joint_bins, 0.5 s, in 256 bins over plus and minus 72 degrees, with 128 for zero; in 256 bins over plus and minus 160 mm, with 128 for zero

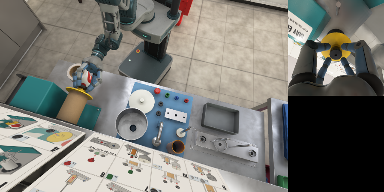R joints 3 -26 35 143 56 -86 -28, 704 112 235, 94 34 0, -34 93 11, 51, tips 0 -35 157, 35 0 157, 0 35 157, -35 0 157. Torso joints 542. Base. Camera 783 500 850, -31 -20 -93, -58 82 2

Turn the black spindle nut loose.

143 109 122 126 100 137 196 82 128 128 128 128 128 128 128 128 128 128 128 128 128 128 128 128
